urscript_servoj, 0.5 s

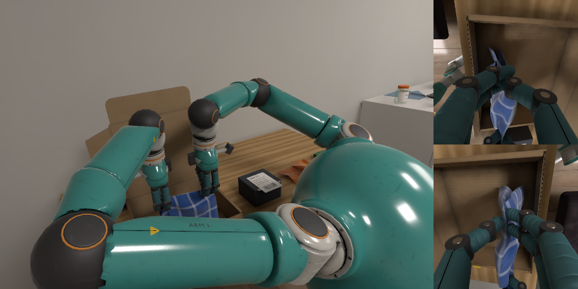R joints 150 27 -77 91 110 -96 -57, 397 107 974, 16 -8 -98, -88 43 -18, 0, tips 0 -10 147, 12 7 148, -12 7 149. L joints 143 90 -85 119 -68 89 34, 459 227 974, 15 -7 -99, 88 -44 17, 0, tips 0 -5 141, 12 3 144, -12 -7 146. Torso joints 323. Base. Camera -6 556 1362, 57 -73 -39, -81 -58 -9
servoj([2.6148, 0.4663, -1.3518, 1.5959, 1.9233, -1.6765, -0.9873]) # right
rq_move(255) # right
set_thumb([0.000, -0.010, 0.147]) # right
set_index([0.012, 0.007, 0.148]) # right
set_middle([-0.012, 0.007, 0.149]) # right
servoj([2.5039, 1.5648, -1.4806, 2.0691, -1.1847, 1.5618, 0.5867]) # left
rq_move(255) # left
set_thumb([0.000, -0.005, 0.141]) # left
set_index([0.012, 0.003, 0.144]) # left
set_middle([-0.012, -0.007, 0.146]) # left
set_torso([0.323])
set_base([0.000, 0.000, 0.0000])

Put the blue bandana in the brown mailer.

servoj([2.5464, 0.4858, -1.3877, 1.6262, 1.8579, -1.6344, -1.0042]) # right
set_thumb([0.000, 0.022, 0.127]) # right
set_index([0.012, -0.018, 0.134]) # right
set_middle([-0.012, -0.021, 0.134]) # right
servoj([2.4267, 1.5267, -1.5032, 2.0675, -1.2600, 1.4731, 0.5958]) # left
set_thumb([0.000, -0.024, 0.128]) # left
set_index([0.012, 0.020, 0.134]) # left
set_middle([-0.012, 0.013, 0.135]) # left
